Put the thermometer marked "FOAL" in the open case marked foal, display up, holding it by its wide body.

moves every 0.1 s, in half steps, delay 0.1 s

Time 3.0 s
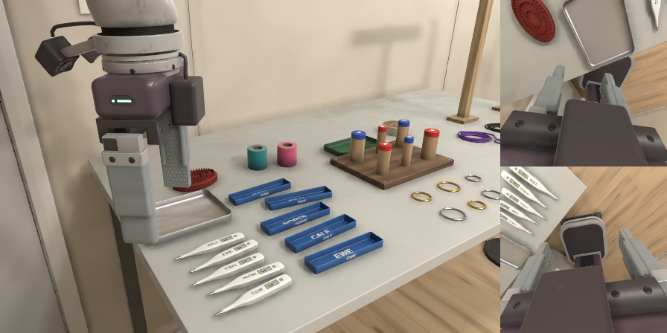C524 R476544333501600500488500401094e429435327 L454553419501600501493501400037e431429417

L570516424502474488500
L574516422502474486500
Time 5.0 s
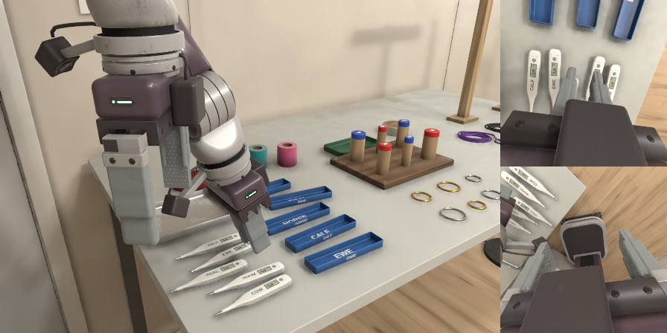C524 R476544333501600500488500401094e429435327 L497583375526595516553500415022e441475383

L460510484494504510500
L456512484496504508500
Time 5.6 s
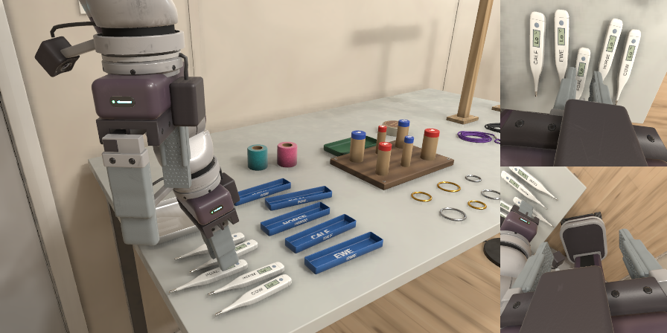C524 R476544333501600500488500401094e429435327 L485586371520597512550500414022e438473380

L482520496
L492522500
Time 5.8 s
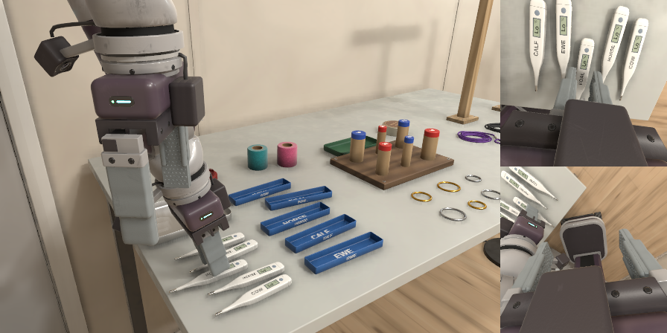C524 R476544333501600500488500401094e429435327 L482588369520597512550500414022e437474379

L502518502
R498498502 L506512504
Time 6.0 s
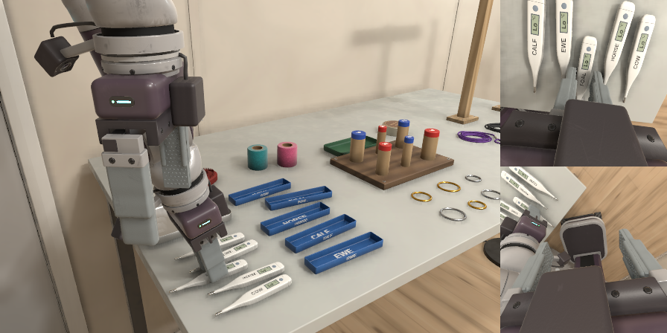C524 R476544333501600500488500401094e429435327 L482591369520597512550500414022e437476379

L506504506
L506498504
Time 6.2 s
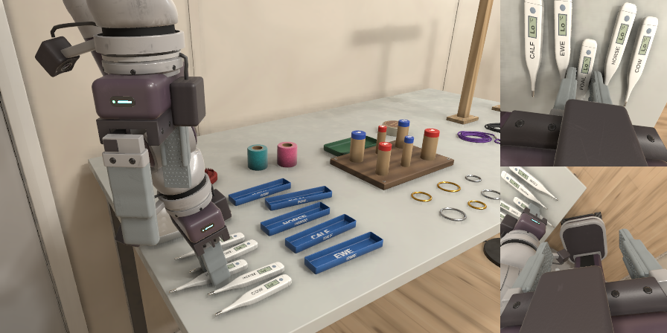C524 R476544333501600500488500401094e429435327 L483592370520597512550500414022e437478379

hold
hold
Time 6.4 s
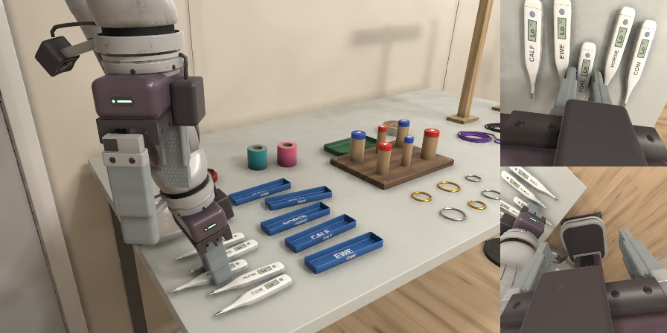C524 R476544333501600500488500401094e429435327 L483592370520597512550500414022e438478380

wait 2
L498498502
L496498502
hold
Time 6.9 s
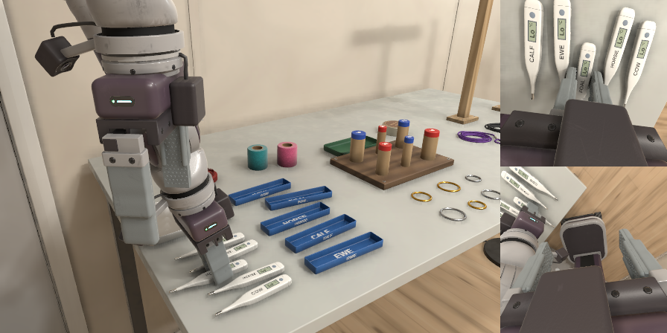C524 R476544333501600500488500401094e429435327 L483592370520597512550500414022e438478380

hold
L498496500498500500497
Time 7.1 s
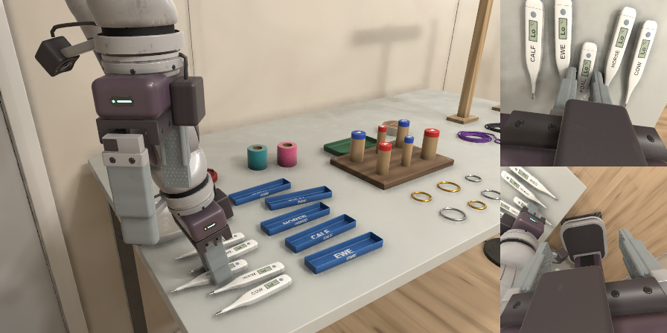C524 R476544333501600500488500401094e429435327 L483592370520597512550500414022e438478380

hold
L498498500500500500497
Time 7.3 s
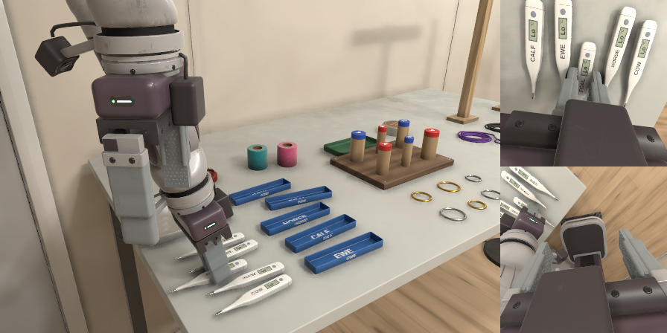C524 R476544333501600500488500401094e429435327 L483592370520597511550500414019e438477380

hold
L498498500500500500497
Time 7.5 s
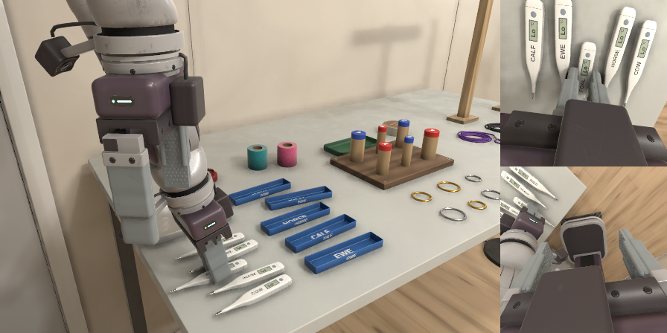C524 R476544333501600500488500401094e429435327 L483592370520597511550500414018e438477380

hold
hold
L498488502
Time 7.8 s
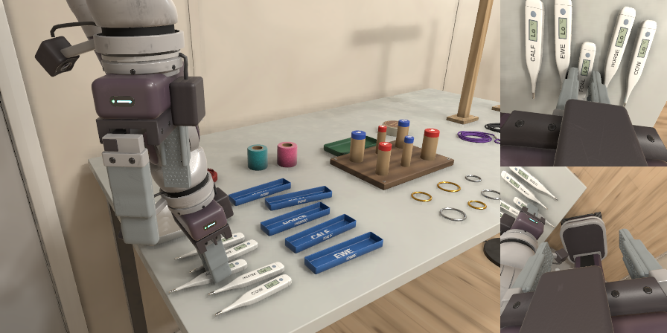C524 R476544333501600500488500401094e429435327 L483592370519597511550500414018e438477380

L498470502
L506452512
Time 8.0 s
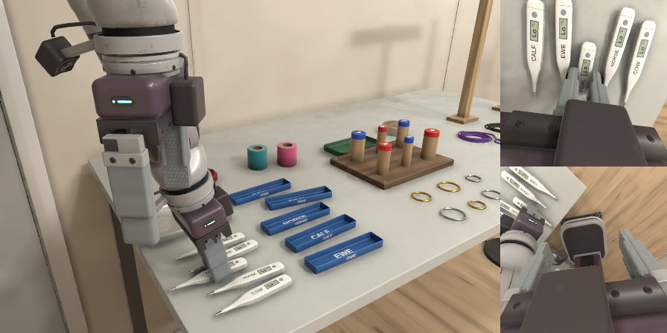C524 R476544333501600500488500401094e429435327 L483591370520597511550500414018e438477380

L516440526500502500500
L528452550500504500500
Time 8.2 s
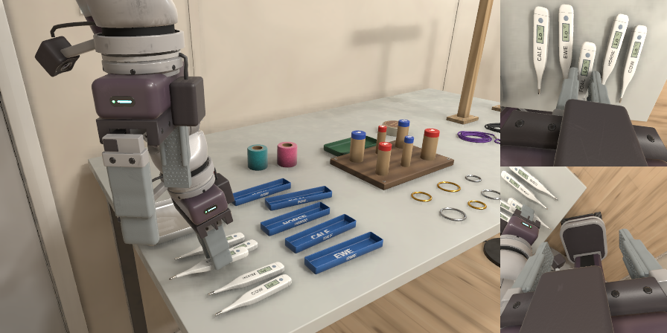C524 R476544333501600500488500401094e429435327 L484585372520597511550500413018e438472381

L540476574500506500500
L548496588502506500500
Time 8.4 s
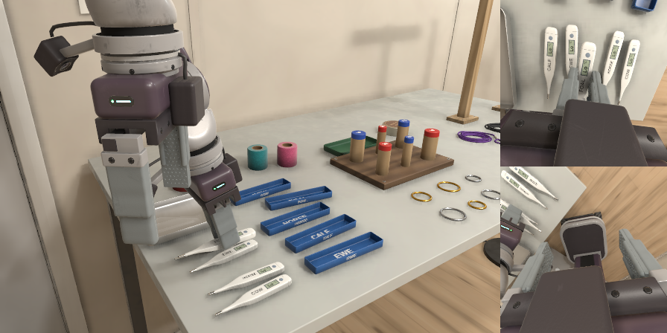C524 R476544333501600500488500401094e429435327 L487581378520597510549499413018e439467384

L552502594502506500500
L552502592502506500500
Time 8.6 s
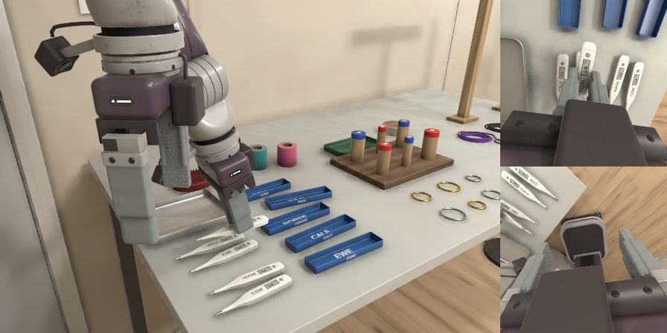C524 R476544333501600500488500401094e429435327 L493581387520597510546500411018e442467390

L552500592500508500500
L550500590500508498500
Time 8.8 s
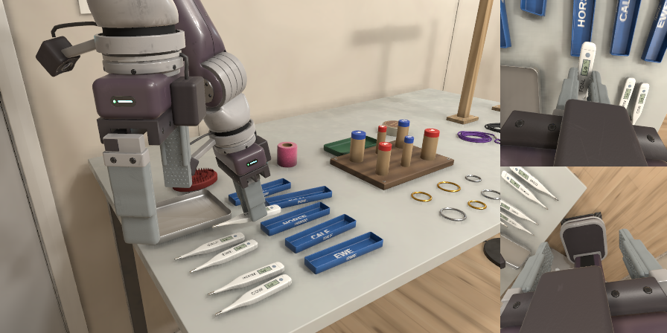C524 R476544333501600500488500401094e429435327 L497582394520598510545500411018e446468396

L550500590502506498500
L548500588502506498500
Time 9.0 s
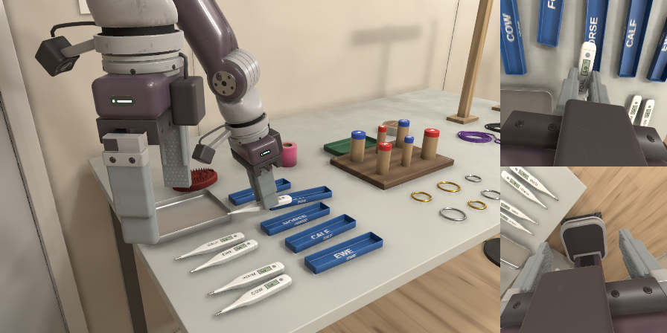C524 R476544333501600500488500401094e429435327 L503582406520598508542499409018e449470403

L548500584502506498500
L540500570500506500500
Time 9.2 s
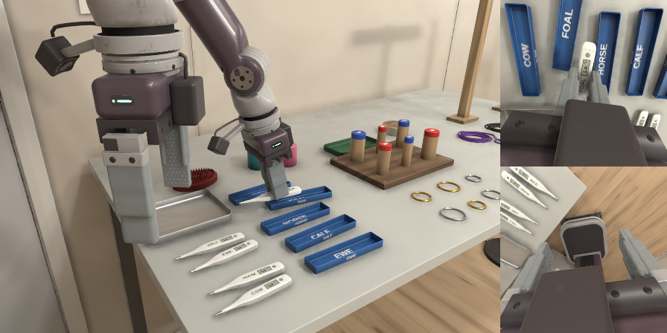C524 R476544333501600500488500401094e429435327 L507582413520598508540500408018e451473409

L532500556
L520498536502502498500
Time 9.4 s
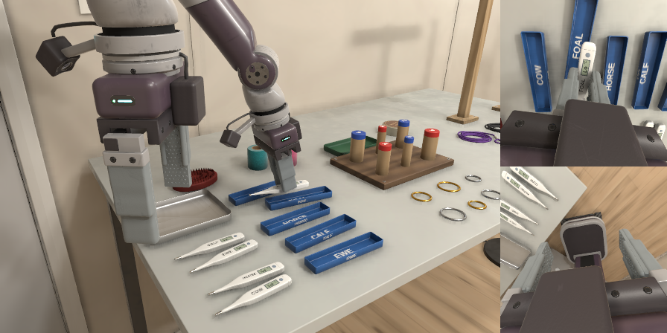C524 R476544333501600500488500401094e429435327 L512582420520598508538499408018e452476414

L506498516
hold
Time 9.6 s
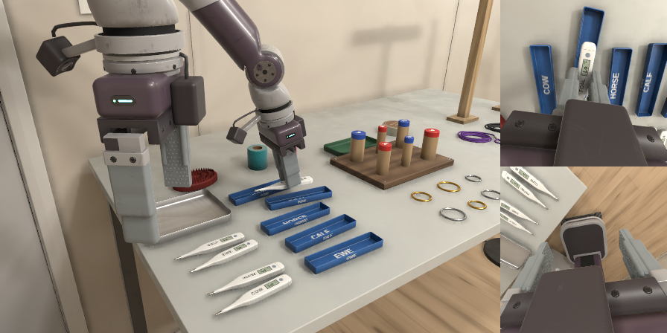C524 R476544333501600500488500401094e429435327 L515583425520598508537500407018e452478416

hold
hold
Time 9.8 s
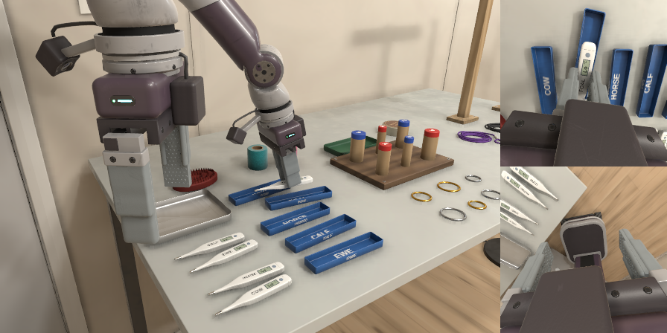C524 R476544333501600500488500401094e429435327 L515583425521597508537500407018e452478417

hold
hold
L498498498
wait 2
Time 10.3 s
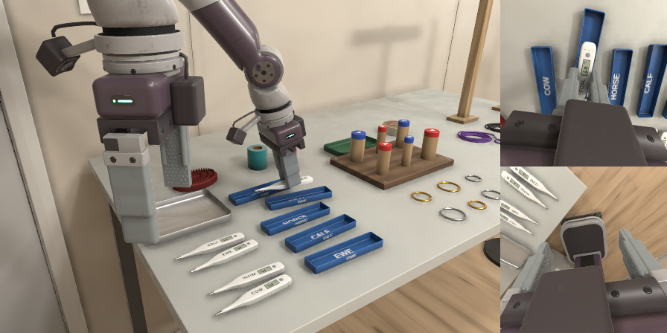C524 R476544333501600500488500401094e429435327 L515583425521597508537500407018e452479416

L502496498
L514500504
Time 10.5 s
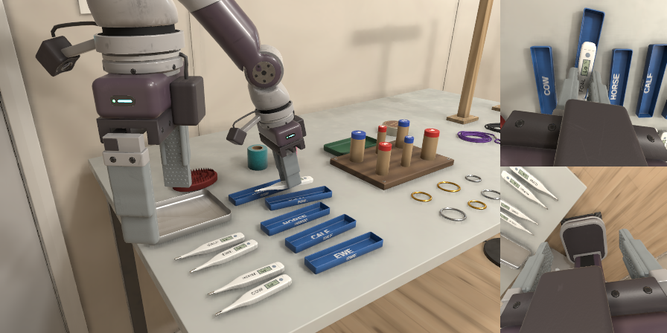C524 R476544333501600500488500401094e429435327 L515583425521597508537500407018e452479416

L526502510
L534506514
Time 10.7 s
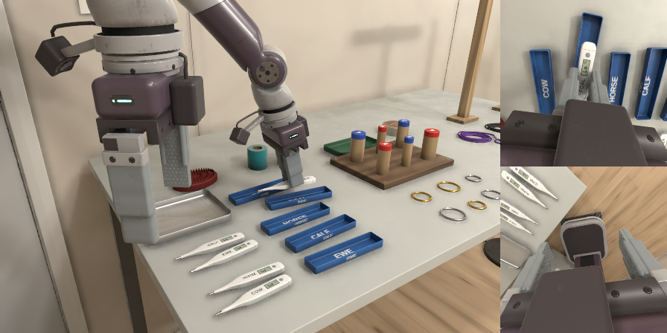C524 R476544333501600500488500401094e429435327 L517583426521597508537500407018e452480416

L536510512
L526518508
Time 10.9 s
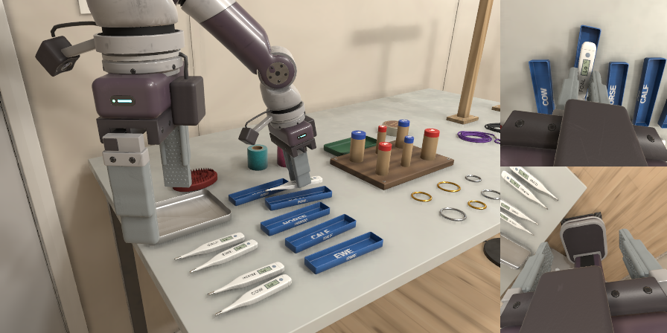C524 R476544333501600500488500401094e429435327 L521584427520598508537500407018e453485417

L512522504
L502520502
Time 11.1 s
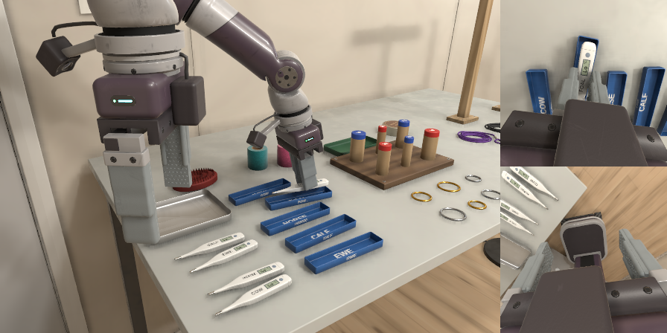C524 R476544333501600500488500401094e429435327 L524586428520598508537500407018e452493418

L498514500
L498506500
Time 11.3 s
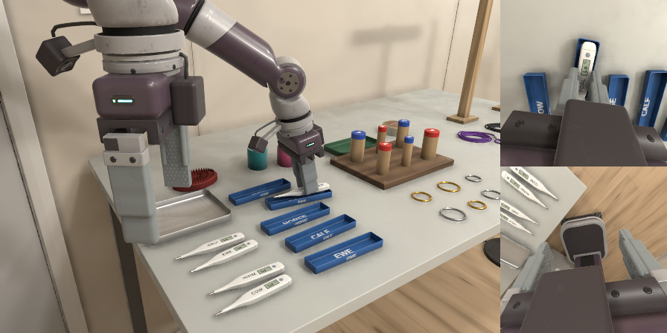C524 R476544333501600500488500401094e429435327 L524588428520598508537500407018e451499418

hold
L496498498
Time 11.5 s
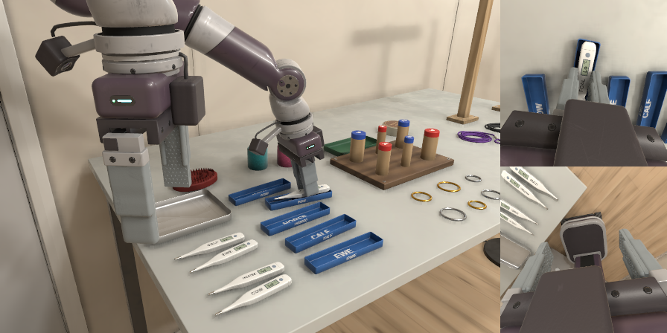C524 R476544333501600500488500401094e429435327 L524589428521597508537500407018e450503418

hold
hold
hold
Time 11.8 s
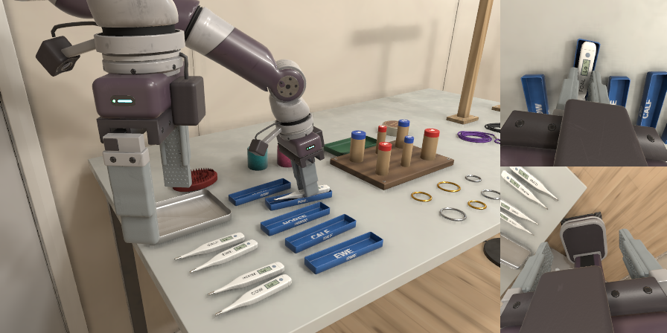C524 R476544333501600500488500401094e429435327 L524589428521597508537500407018e450503418

L494496500500502500504
hold
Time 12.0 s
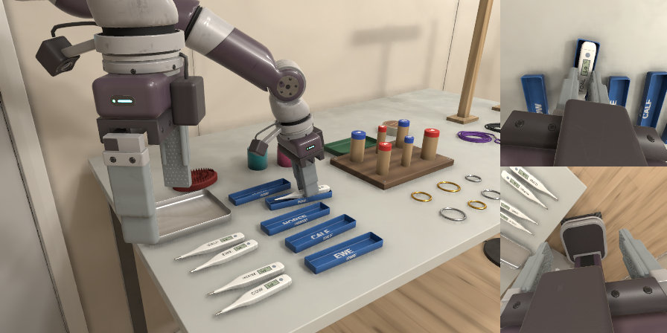C524 R476544333501600500488500401094e429435327 L524590428521597508537500407020e450503418

L496496498500500500500
L496496498
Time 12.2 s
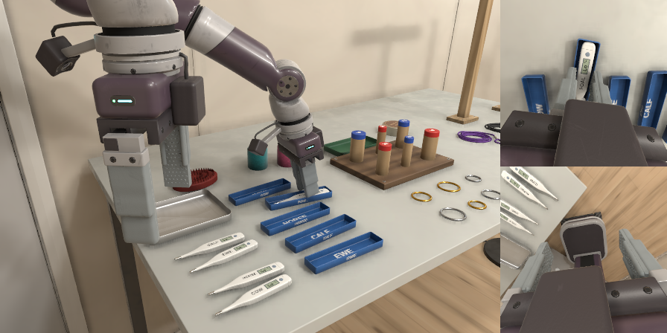C524 R476544333501600500488500401094e429435327 L524589428521597508536500407022e450503418

hold
hold
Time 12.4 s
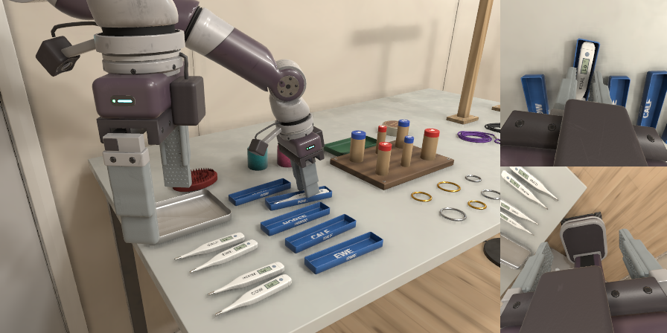C524 R476544333501600500488500401094e429435327 L524589428521598508537500407022e450503418

L496486498e512470500
L494468498
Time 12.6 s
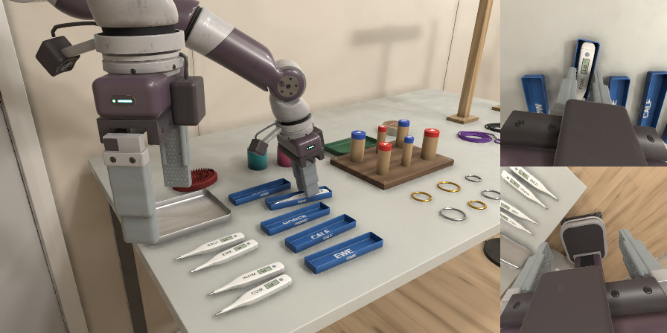C524 R476544333501600500488500401094e429435327 L524589428521598508537500407022e450503418

L492446496
L484430492
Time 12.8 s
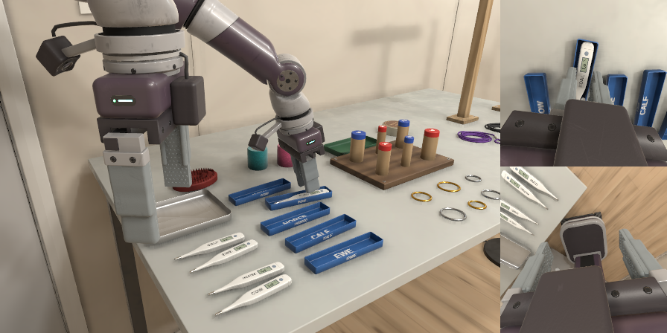C524 R476544333500600500488500401094e429435327 L524586428521597508537500407022e452496418

L480426486
L476432484
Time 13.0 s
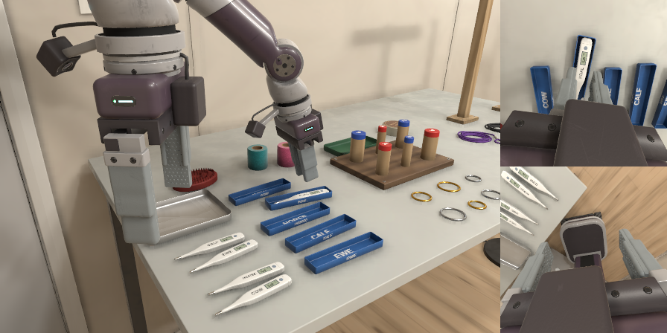C524 R476544333500600500488500401094e429435327 L523578427522597508537500407022e454484418

L480450486
L488474492
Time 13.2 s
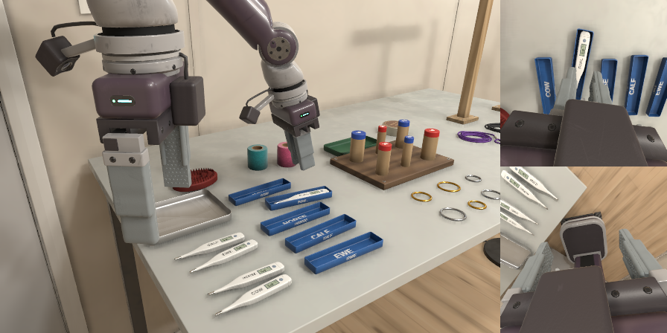C524 R476544333500600500488500401094e429435327 L521574426522597508537500407022e454474417

hold
hold
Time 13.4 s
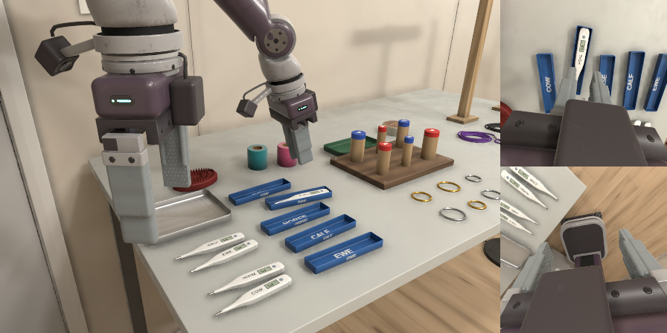C524 R476544333501600500488500401094e429435327 L520571425521597508537500407022e454470416

hold
hold
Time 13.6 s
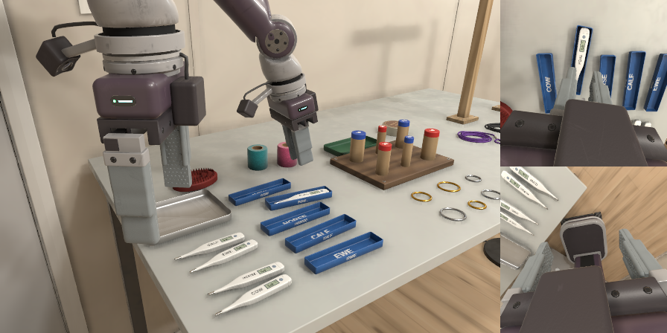C524 R476544333500600500488500401094e429435327 L520571425521597508537500407022e454470416

hold
hold
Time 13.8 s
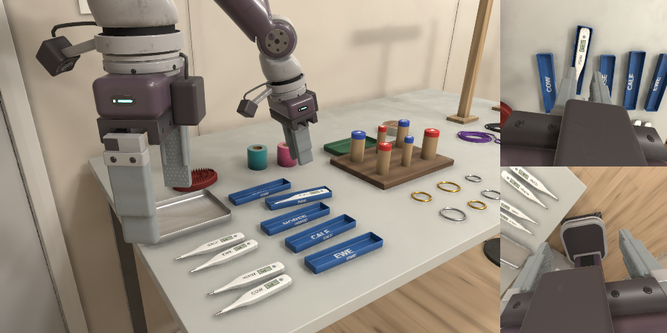C524 R476544333501600500488500401094e429435327 L520571425521597508537500407022e454470416

hold
hold
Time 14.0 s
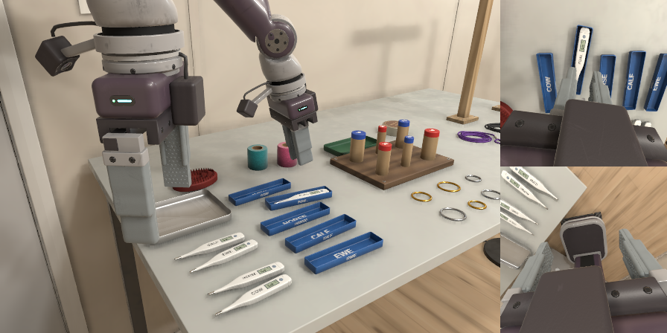C524 R476544333501600500488500401094e429435327 L520571425521597508537500407022e454470416

hold
hold
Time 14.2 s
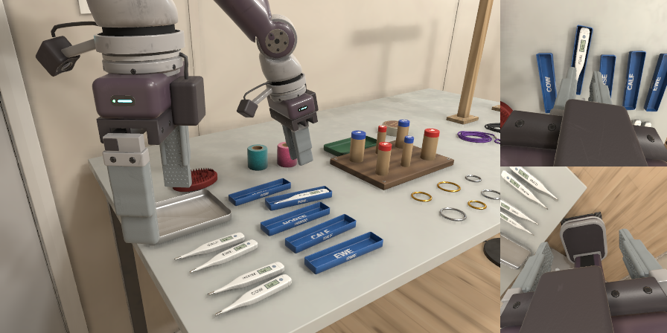C524 R476544333501600500488500401094e429435327 L520571425521597508537500407022e454470416

done
